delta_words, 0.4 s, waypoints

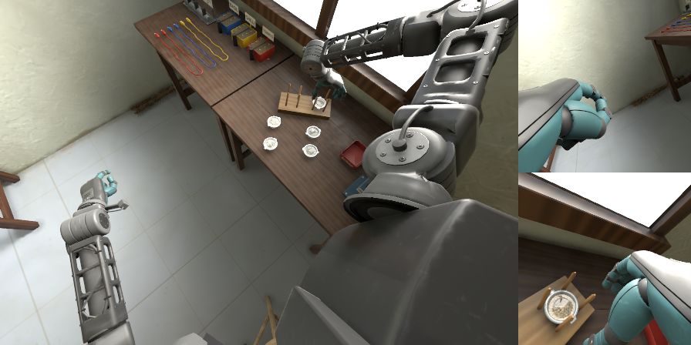R 276 625 589, 0 100 1, 99 0 14, 76, tips 15 1 124, 21 92 126, 4 92 125, -13 112 120. L -503 641 188, -12 95 30, 62 31 -73, 0, tips 33 -78 95, 29 -110 122, 6 -40 64, -10 -38 59. Base. Camera 767, 0 93 36, 100 0 0

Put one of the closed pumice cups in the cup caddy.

R left 18 down 16 near 82 ccw 29 close 1t500500500i500500500m500501500r500499500 L right 0t499500500i500500500m500500500r500500501 B500500500
